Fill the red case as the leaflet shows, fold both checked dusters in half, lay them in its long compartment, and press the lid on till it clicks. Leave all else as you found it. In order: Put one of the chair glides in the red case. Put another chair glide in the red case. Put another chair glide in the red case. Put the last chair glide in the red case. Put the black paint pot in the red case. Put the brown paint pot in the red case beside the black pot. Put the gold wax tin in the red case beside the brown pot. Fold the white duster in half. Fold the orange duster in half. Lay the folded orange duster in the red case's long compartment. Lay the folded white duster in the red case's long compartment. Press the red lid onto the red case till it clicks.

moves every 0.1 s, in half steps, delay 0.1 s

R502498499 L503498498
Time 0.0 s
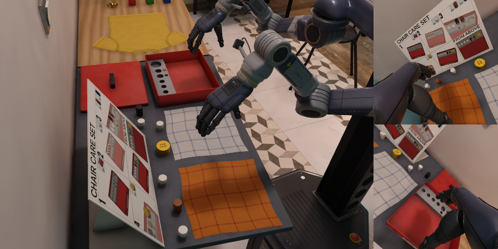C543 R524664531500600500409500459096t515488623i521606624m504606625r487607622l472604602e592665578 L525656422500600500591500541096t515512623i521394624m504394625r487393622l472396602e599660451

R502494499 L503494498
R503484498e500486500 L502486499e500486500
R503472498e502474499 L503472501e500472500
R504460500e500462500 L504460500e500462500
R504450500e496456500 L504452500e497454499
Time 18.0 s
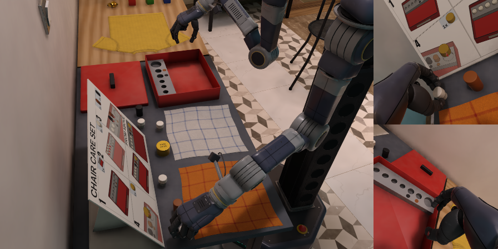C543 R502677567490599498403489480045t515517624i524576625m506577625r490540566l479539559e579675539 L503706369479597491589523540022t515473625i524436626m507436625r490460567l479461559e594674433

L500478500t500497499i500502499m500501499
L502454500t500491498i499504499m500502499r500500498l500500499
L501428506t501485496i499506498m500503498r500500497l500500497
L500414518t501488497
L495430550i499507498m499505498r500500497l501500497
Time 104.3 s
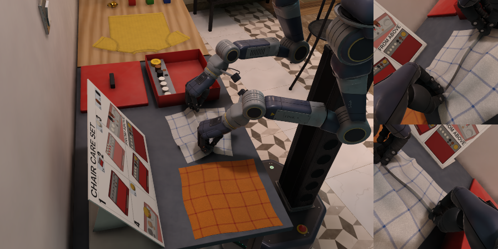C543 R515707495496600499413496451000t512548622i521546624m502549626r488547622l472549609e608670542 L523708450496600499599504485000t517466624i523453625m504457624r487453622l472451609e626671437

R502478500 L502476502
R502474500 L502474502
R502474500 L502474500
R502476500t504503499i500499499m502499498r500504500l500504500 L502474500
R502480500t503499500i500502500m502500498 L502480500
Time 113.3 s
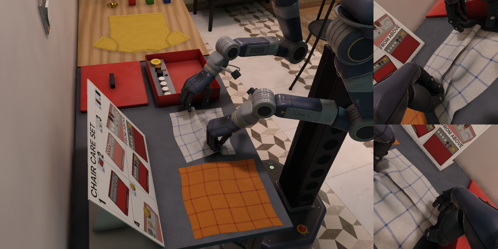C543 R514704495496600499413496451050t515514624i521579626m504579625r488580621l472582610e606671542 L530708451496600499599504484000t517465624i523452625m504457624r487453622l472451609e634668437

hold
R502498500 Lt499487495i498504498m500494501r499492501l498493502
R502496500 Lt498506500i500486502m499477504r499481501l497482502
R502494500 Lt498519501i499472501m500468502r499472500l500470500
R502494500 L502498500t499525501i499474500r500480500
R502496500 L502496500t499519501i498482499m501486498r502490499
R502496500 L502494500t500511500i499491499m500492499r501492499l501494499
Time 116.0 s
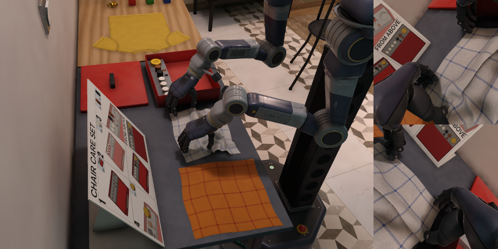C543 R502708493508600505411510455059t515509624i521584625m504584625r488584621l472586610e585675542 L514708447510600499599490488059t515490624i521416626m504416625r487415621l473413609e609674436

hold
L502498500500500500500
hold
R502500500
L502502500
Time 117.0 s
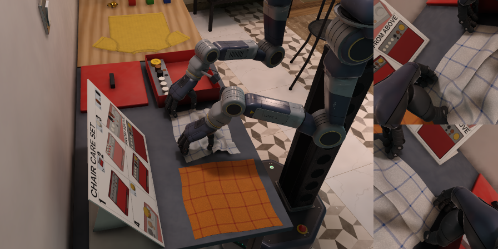C543 R503709493509599505412510454059t515509624i521584626m504584625r488584621l472586610e585675542 L515708447510599499599489488060t515490624i521416626m504416625r487415621l473413609e609674436

hold
Ri500501500
R500500500 L500498500
R490500500 L487498495
R480500500 L473500492
R474500498 L467500491
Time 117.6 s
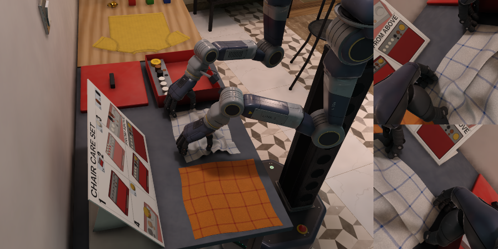C543 R500709493509599505412510454060t515509624i521584626m504584625r488584621l472586610e583675542 L512708446510599499599490488060t515491624i521416626m504416625r487415621l473413609e606675436

R474500498 L467498491
R475500501i499503499 L470498489
R475500501 L470498489
R476500499i499503500 L469498491
R478496499 L471496494
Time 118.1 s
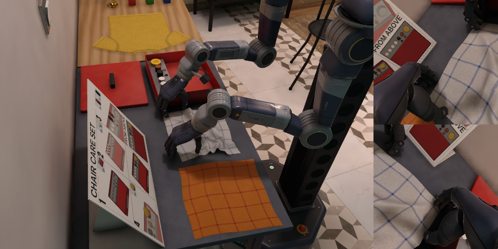C543 R493709493509599505412510454060t515509624i521585625m504583625r488584621l472586610e576675541 L502708443511599499599489488060t515491624i521416626m504416625r487415621l473413609e597675435

R486486499m500502500 L482486496
R496476501l500501499 L496476499
R504480501i501499500 L502480500
hold
hold
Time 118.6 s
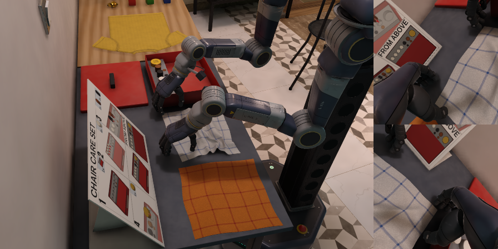C543 R491705493509599505412510455061t515509624i521585625m504585625r488584621l473587609e573674541 L500705443510599499599490488060t515491624i521416626m504416625r487415621l473413609e594674435

Ri500499500
Rm500499500
hold
L520492502
L548482506
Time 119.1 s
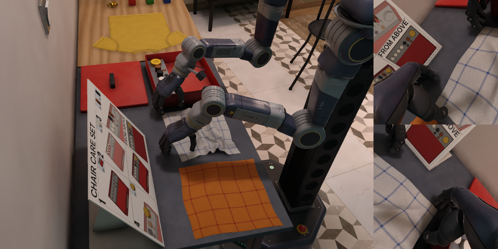C543 R491705493509599505412510454060t515509624i521584625m504584625r488584621l473587609e573674541 L501704443510599499599490488060t515491624i521416626m504416625r487415621l473413609e595674435

L564494508
R502498500 L564526508
L544534505
L520518502
L504504501
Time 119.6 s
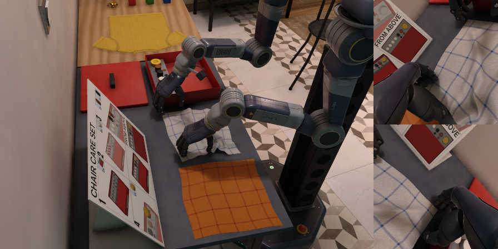C543 R491705493509599505412510454060t515509624i521584625m504584625r488584621l473587609e573674541 L514708444510599499599490488060t515491624i521416626m504416625r487415621l473413609e609674436

hold
hold
L502500500
L502502500
L502504500
L502504500
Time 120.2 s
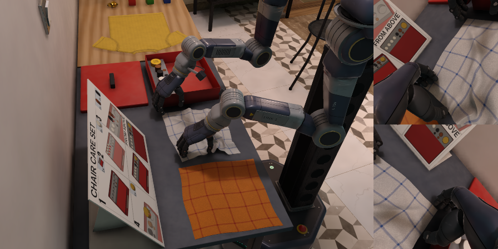C543 R491705493509599505412510454060t515509624i521584625m504584625r488584621l473587609e573674541 L514708444510599499599490488060t515491624i521416626m504416625r487415621l473413609e609674436

L498504500
L490504498
L484504497
L480504496
L480504496i500495500
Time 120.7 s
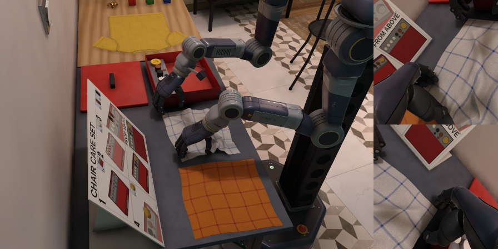C543 R491705493509599505412510454060t515509624i521584625m504584625r488584621l473587609e573674541 L511709444510599499599490488057t515491624i521420625m504417625r487415621l473413609e606675436

L480504498i500493500m500497501
L484506499i500492500
Li500491500m499496501
Li500490500m499495501
Li500489500m499494501
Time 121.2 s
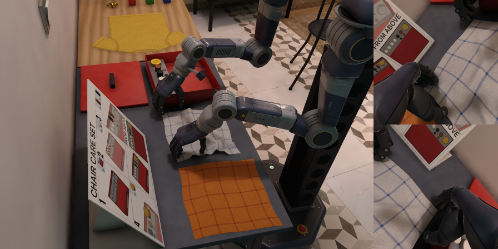C543 R491705493509599505412510454060t515509624i521584625m504584625r488584621l473587609e573674541 L508709444510600499599490488057t515491624i521419625m504419625r487415621l473413609e603675436

Li500489500m499493501
R522492503 L510490500
R558482508 L532462503i500489499m500493501
R587480513 L559454511i500499500m500499500
R605488516 L585472516i500505500m501503499
R611496516 L599492517i500507501
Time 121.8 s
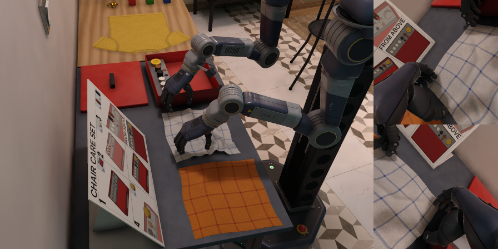C543 R505702495509600504411510455060t515509624i521584625m504584625r488584621l473587609e590674542 L517702445510599499599490488066t515491624i521409625m503412626r487415621l473413609e613674437

R609500515 L599498515
R605500516 L597500515m500501500
R605500516500500498500 L597500517500500498500i500501500
R597512515 L589512515
R585536512 L575534512
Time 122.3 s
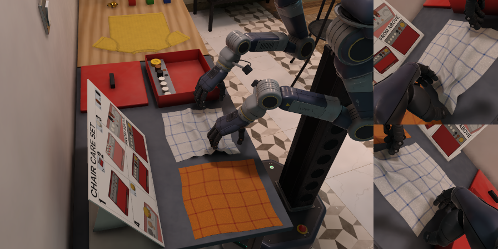C543 R535702499509600504411510455060t515509624i521584625m504584625r488584621l473587609e622663546 L544702449510599499599490488061t514491624i521416626m504415625r487415621l473413609e642663437

R560538509 L551538509
R525520505 L522520505
hold
hold
L500500500
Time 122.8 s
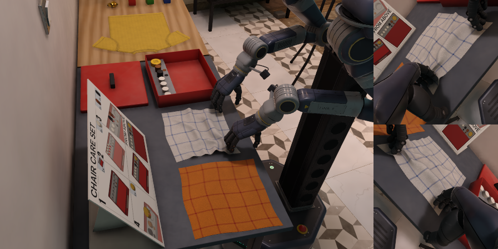C543 R545708500509599504411510455060t515509624i521584625m504584625r488584621l473587609e630656549 L553708450511599499599489488061t514491624i521416626m504415625r487415621l473413609e650658437

hold
L502500500
R500502500 L500502500
R500504500 L500504500
R500504500 L500504500
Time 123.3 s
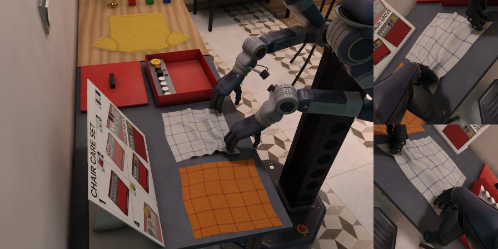C543 R545708500509599505411510455060t515509624i521584625m504584625r488584621l473587609e630656549 L553708450511599499599489488061t514491624i521416626m504415625r487415621l473413609e650658437

R502504500 L504504501
R509504504 L512504503
R515504505 L522504505
R519504506 L529502508
R521504509m500500501 L531502509i501504500
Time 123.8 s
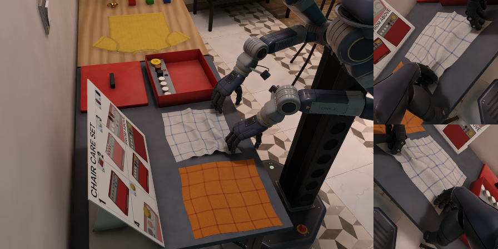C543 R546709501509600504411510455062t515509624i521586625m504585625r488584621l473587609e632654550 L556709451510599499599490488062t514491624i521413625m504415625r487415621l473413609e654654437

R521504509i500497500 L529502508
R519504508 L527502508i500504500
R515506505m501495500 L517502506i500504500
Ri500501500 Li500504500m500501501
Ri500501500m501493500 L502502500i500504500
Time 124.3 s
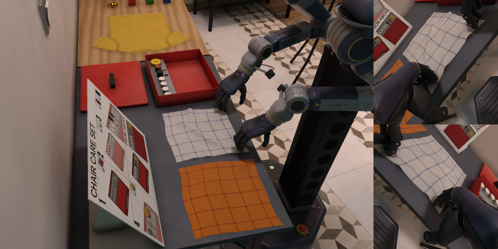C543 R550708502508600504411509455062t515509624i521584625m504589625r488584621l473587609e635651551 L561709452510599499599490488061t514491624i521415625m504415625r487415621l473413609e658650437

Rm501492500
R502500500r500501500l500500501 L498498500
R480476496500496500500 L478474497500500502500i500499500
R452454488497494503500m500495500 L450452493501498506500i500498500m500501500
R423464477497492505500m499502500 L422464491500498508500i500497500
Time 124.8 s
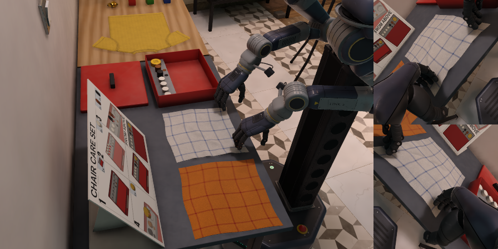C543 R545704501507600504412508452059t515509624i521584625m505581625r488585621l473588610e631656550 L556703452508600499599492489060t514491624i521417625m504416626r487415621l473413609e654654437

R405488474496492507500m499504500 L403488487500498510500m500499499
R398500472496492507500 L394500488500498510500
R400506472496492507500 L396504488500498508500m500499500
R411520475497494505500 L408518489501498506500
R427534480497498505500 L426532490501498506500
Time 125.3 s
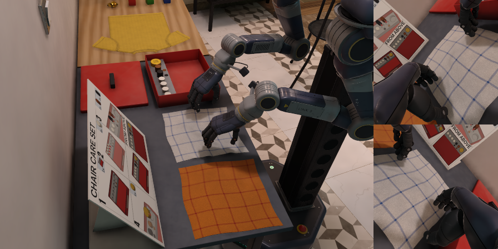C543 R518704493501600501416501446060t515509624i521584625m504585625r488585621l473587610e605671544 L528704449501600499600499491061t514491624i521415625m504415625r487415621l473413609e629670438

R459532489 L460532494
R490522498 L492522498
R506510501 L506510501
hold
L502500502
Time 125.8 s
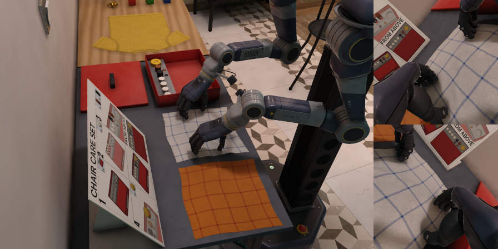C543 R513709492499600500416499446061t515509624i521584625m504585625r488585621l473587610e601672544 L523709448499600499600501491061t514491624i521415625m504415625r487415621l473413609e626671438

hold
hold
hold
R502500500 L502500500
R502504500 L502504500
R502506500 L502506500
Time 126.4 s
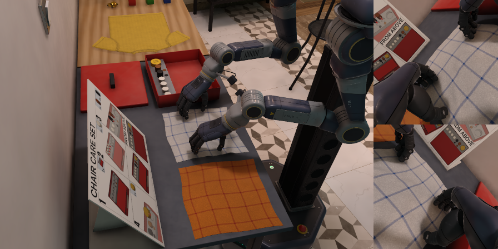C543 R513710492499600500416499446061t515509624i521584625m504584625r488585621l473587610e601672544 L523709448499600499600501491061t514491624i521415625m504415625r487415621l473413609e626671438

R502508500 L502508500
Rm500501500 L502508500t501500500
L502510500
hold
Lt501500501
hold
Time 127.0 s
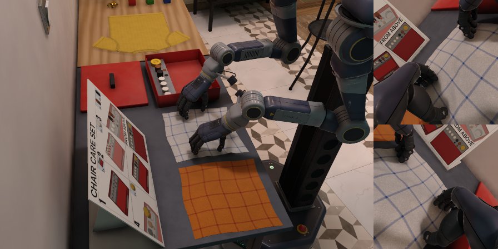C543 R513710492499600500416499446061t515508624i521584625m504584625r488585621l473587610e601672544 L523710448499600499600501491061t514492624i521415625m504415625r487415621l473413609e626671437

Rt501501501
Lt502499501
Rt500509500i500491500m500492500r500492500l500493500 L502508498t501492500i500509500m500508500r500508500l500508500
Rt500511500i500488500m500488500r500488500l500490500 Lt501489500i500512500m500512500r500512500l500511500
Ri500488500m500488500r500488500l500490499 Li500512500m500512500r500512500l500510500
R500506500t501506500i500499500m500499500r500496500l500496499 L502508500t501495500i500501500m500501500r500504500l500503500
Rt501518498i500496499m500499499r500498500l500497500 Lt501483498i500504499m500502499r500502500l500502500
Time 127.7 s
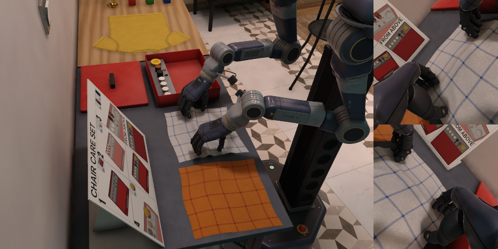C543 R513710492499600501416500446048t514511625i521573625m504575625r488573622l473576609e601672544 L523710448499600499600501491049t514490625i521427625m504424626r487427621l472424610e626671438

Rt502528495i500491498m500496498r500498500l499497500 Lt502473495i500509498m500505498r500501500l500502500
R498508500t502530494i500489498m500494499 L498506500t503471494i500512497m500507498
Rt502525494i500489498m500492499r500495500l500495500 Lt503473494i500511498m500508499r500504500l500505500
Rt502514496i500491498m500492499r500493500l500493500 L498504500t502484496i499510498m500508499r500507500l500507500
R503506503t500502501i500495500m500494500r500493500l500493500 L502506498t500496500i499506500r500508500l500508500
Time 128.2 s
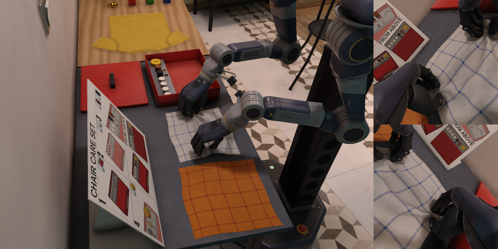C543 R512710492499600500416499446008t517541619i521561623m504568623r488568622l473570609e601672544 L523710448499600499600501491009t517459619i521439623m504432624r487431622l472429610e626671437

R505506503t499495503i500498501r500493500l500493500 L506506499t499503502i500503500m500505500r500507500l500507500
Rt499492503i500500501m500497501r500495500l500495500 Lt499507503i500501501m500503501r500506500l500506500
Rt499493503i500500501r500495500l500495500 Lt499508503i500501501m500502501r500505500l500505500
Rt500494502 Lt499507503i500500501m500501501
Rt500495502i500501501r500497500 Lt499505502r500503500l500502500
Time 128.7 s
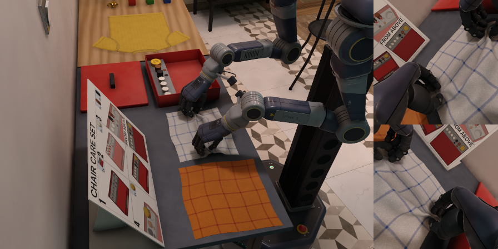C543 R512710492498600500416498446011t516536622i521560624m504564624r488560622l472561609e601672544 L523710448498600500600502491013t516466623i521440624m504437624r487441622l472439610e626671438

Ri500501501m500498501l500498500 Lm500501500l500502500
Rt500496501r500498500 Lt499502500i500501500m500502500r500502500
Rt500504499i500496499m500496499l500498500 Lt500495499i500505500m500504500l500502500
Rt501514495i499491497m500493498 L504506499t501487496i500509498m500506499
Rt502519493i499488496m500492497r500499500 Lt502481493i500512496m500508498r500501500
Rl500499500 L506506499t502484494i499513496m500506498r500502500l501502500
R505506503i500490497m500495499r500498500l500498500 Lm500506499r500503500l500503500
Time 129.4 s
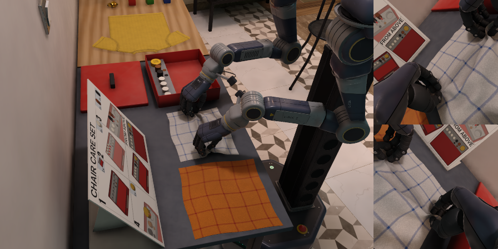C543 R512710492498600500416498446001t516541621i520557624m504559624r488557622l473559609e601672544 L523710448498600500600502491000t517454619i521444624m504443623r487443622l472441610e626671438

Rt502513495 Li499511496m500503499r500503500
Rt502514495i500489497m501495499r500498500l500498500 Lt501491497i499512496m500503500r500503500l500503500
Ri499488496m501494498r500498500l500498500 Lm500503499r500503500
Rt501515494r500498500l500498500 Li500513495l501502500
Ri499487496m500493498r500497500l500498500 Lt502490496i500514495m501503499r500503500l500503500
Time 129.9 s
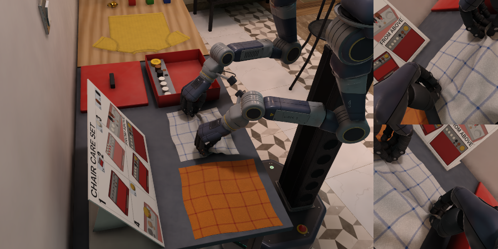C543 R512710492498600500416498446001t516542621i521557625m504558624r488554622l473556609e601672544 L523710448498600500600502491000t516452619i520445625m504447623r487448622l472446610e626671438

Rt501516493 Lm501503499
Ri499487495l500499500 Lt502490495
R506508501500498498500t502518493i499486495m500493498r500498500l500498500 Lt502489495i498514494m500504499r500501500
L508506500l500501500
R506506501m500493497 L508504500
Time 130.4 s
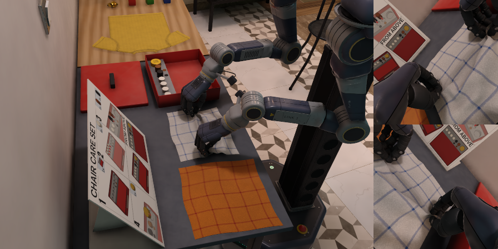C543 R512710492498600499416498445000t516541622i521556625m504557625r488552622l473554609e601672544 L523710448498600500600502491000t516452620i521445625m504449623r487450622l472448610e626671438

R506504499t502519492i499485494m501492497r500498500l500498500 L507502497i499515495r500501500
R506504499 L504500499t502488495
R506502501 Li500516494
L502498498t502487494m500504498r500501500l500501500
R504502501m500492496
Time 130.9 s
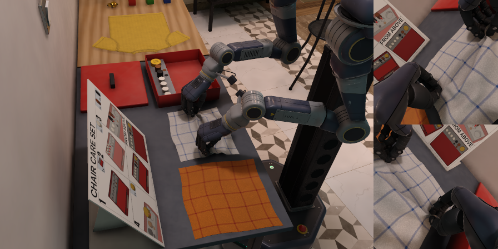C543 R512709492498600500416498445000t517541622i523556626m505556626r487550622l473551609e601672544 L523710448498600499600501491000t515452620i521446626m504449623r487451622l472449610e626671438

R504500501t501520491 Li498515494m500504499
L502496500r500501500l501501499
R504496499 L502492500
R502490498 L502488500t503486494i498516494m501504498
R502480500 L502482500
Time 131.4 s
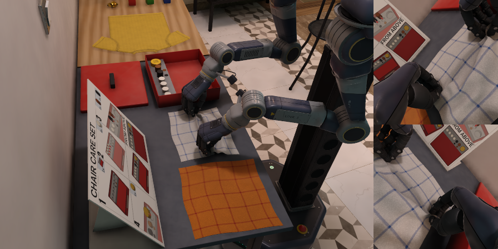C543 R513709492499600500416499445000t517541622i523556626m504556626r487550622l473551609e601672544 L523708448499600499600501491000t515452620i521446626m504450624r487453622l473451609e626671438

R502476500 L502476500i499516493
R500478500 L502476502t503485493i500517493m500505498
Lt503484493r500496500l500496500
hold
hold
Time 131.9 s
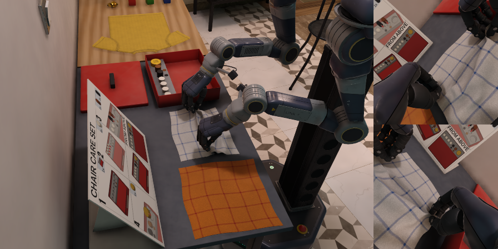C543 R512704492499600500416499445000t517541622i523556626m504556626r487550622l473551609e599673544 L523704448499600499600501491000t514453621i518446626m504451624r487451622l473449609e625671437

L502498500500500502500t503489495i502514495m500501499r500496500l499496501
R502504500500500502500 L500498500499500504500t502506500i503501499m500491501r500488501l498489502
R500508502 L500500502499500504500t501524502i502488500m499477503r500484500l499480501
R502510502500500502500 Lt500529502i502478500m499480502r500481500l500483500
R502508500 L502500500i501480500m500486500r501488499
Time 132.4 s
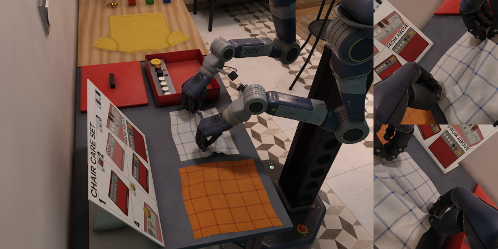C543 R512705492498600500416498445000t517541622i523556626m504556626r487550622l473551609e600672544 L523704448497600499600503491011t515465623i520441626m503436626r487436622l471433610e626671437

R502506500 Lm501493499r500491500l501493499
R500504500 L502502500t500503500r500496500
L502504500t500500501
L502506500
L502506500i500501500
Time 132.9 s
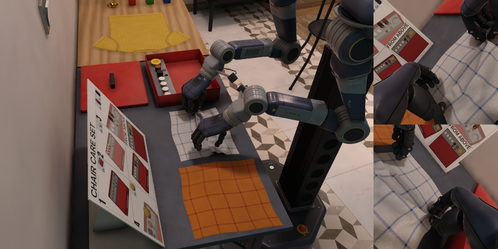C543 R512707492498600500416498445000t517541622i523556626m504556625r488550622l473551609e601672544 L523705448497600499600503491042t515482624i521425626m504425626r487425622l472423609e626671437

L502508500
L502512500
L500512500
L502510500
L502506500
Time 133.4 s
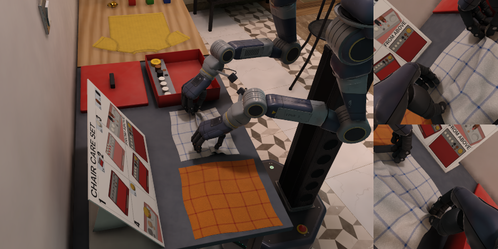C543 R512707492498600500416498445000t517541622i523556626m504556625r487550622l473551609e601672544 L523708448497600499600503491041t515481624i521426626m504425626r487425622l472423609e627671438

hold
hold
L502500500
hold
L502504500
L500506500
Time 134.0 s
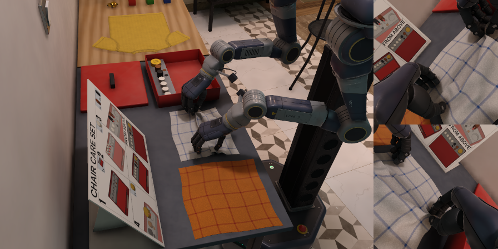C543 R512707492498600500416498445000t517541622i523556626m504556625r488550622l473551609e601672544 L523709448497600499600503491041t515481624i521426626m504425626r487425622l472423609e627671438

L500508500
L502506500
hold
Lt501499500
hold
Lt501499500
Lt501495500i500507499m500506499r500505500l500505500
hold
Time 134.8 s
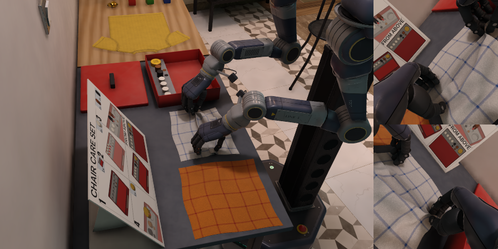C543 R512707492498600500416498445000t517541622i523556626m504556625r488550622l473551609e601672544 L523709448497600499600503491040t515481624i521426626m504425626r487425622l472423609e627671438

Lt500495500i500506500m500506500r500505500l500505500
L500506500t500495500i500504500m500505500r500505500l500505500
Li500504500m500505500r500505500l500505500
Lt501499500i500505500m500505500r500505500l500505500
Li500505500m500505500r500506500l500505500
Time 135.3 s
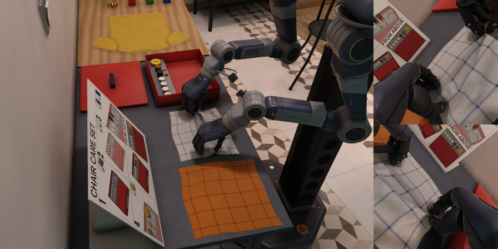C543 R512707492498600500416498445000t517541622i523556626m504556625r488550622l473551609e601672544 L523709448497600499600503491030t514480625i521435625m504435625r487434622l472432609e627671438

Li500505500m500505500r500505500l500505500
Li500505500m500505500r500506500l501505500
Li500505500m500505500r500506500l501505500
Li500505500m500505500r500506500l500505500
Li500505500m500505500r500506500l500505500
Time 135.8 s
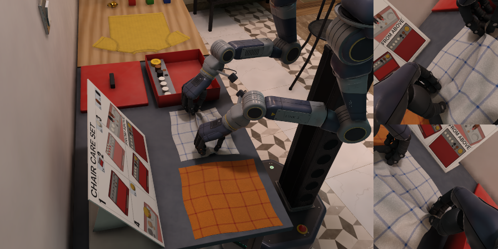C543 R512707492498600500416498445000t517541622i523556626m504556625r487550622l473551609e601672544 L523709448497600499600503491023t515481625i521442626m504442625r487442622l473439609e627671438

Li500506500m500505500r500506500l500505500
Li500506500m500505500r500506500l500505500
Li500506499m500505500r500506500l500505500
Li500506499m500505500l500505500
Lt500492499i500503499m500501499l500505500
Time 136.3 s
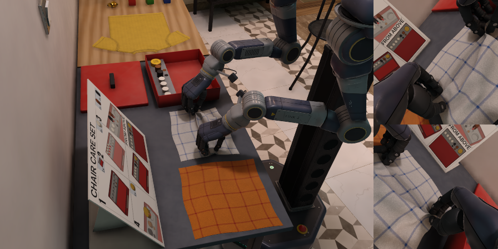C543 R512707492498600500416498445000t517541622i523556626m504556625r488550622l473551609e601672544 L523709448497600499600503491016t515481625i521450625m504450626r487451622l472447609e627671438

Lt501481497i499507497m500503498
Lt502471493i498511495m500505497
Lt503467491i498511495m500507497
Li499508496m501506498
L500506500t503477492m501506498
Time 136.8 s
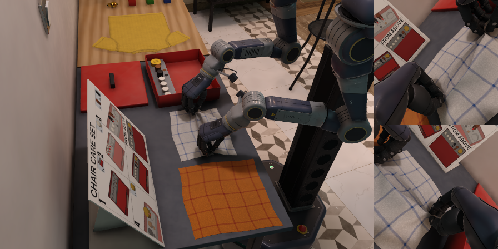C543 R512707492498600500416498445000t517541622i523556626m504556625r488550622l473551609e601672544 L523710448497600499600503491000t515468623i520461621m504454624r487453622l472451609e627671438

Lt503477492i499506497
Lt503476491m500506497
hold
Lt503476491
hold
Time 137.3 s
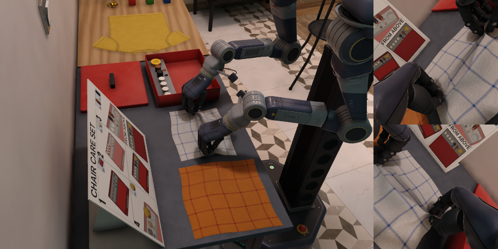C543 R512707492498600500416498445000t517541622i523556626m504556625r488550622l473551609e601672544 L523710448497600499600503491000t514467623i520460622m503455624r487453622l472451609e627671438

L498506498
R500500500500500502500 L498504498500498500500
L498502498
R500498500 L498500498
hold
L500500498
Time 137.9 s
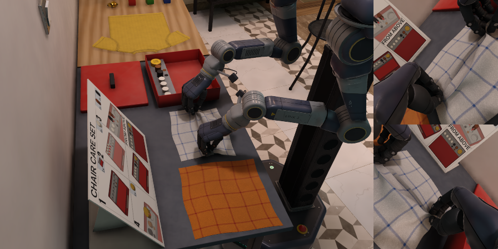C543 R512707492497600499416497445000t517541622i523556626m504556625r488550622l473551609e601672544 L523710448497600499600503492000t514465623i520458623m503455624r487453622l472451609e627671438

L502498498
L502496500
hold
hold
R502500500 L502496500
